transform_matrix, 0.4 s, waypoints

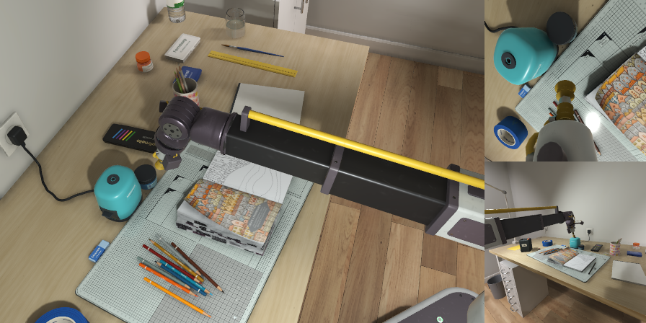R 690 636 139, 28 27 -92, 7 -96 -26, 40. Camera 65 723 897, 57 -27 -78, -43 -90 -1
matrix: 0.959 0.070 0.275 0.690 -0.007 -0.963 0.269 0.636 0.284 -0.260 -0.923 0.139; gripper: 0.040

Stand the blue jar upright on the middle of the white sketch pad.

matrix: 0.982 0.113 0.152 0.757 0.091 -0.985 0.146 0.663 0.166 -0.129 -0.978 0.077
